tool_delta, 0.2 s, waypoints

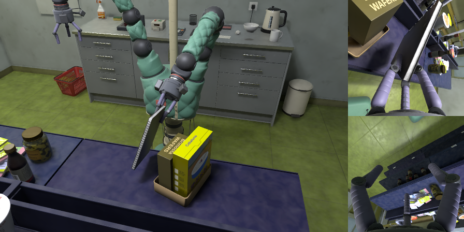R -509 421 1243, 0 100 0, 98 0 -18, 102. L -65 545 765, -44 56 -70, -45 -81 -37, 21. Camera 743, -1 57 82, 100 1 0

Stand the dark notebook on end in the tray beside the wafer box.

R500500500500500500501 L532510490512495517479
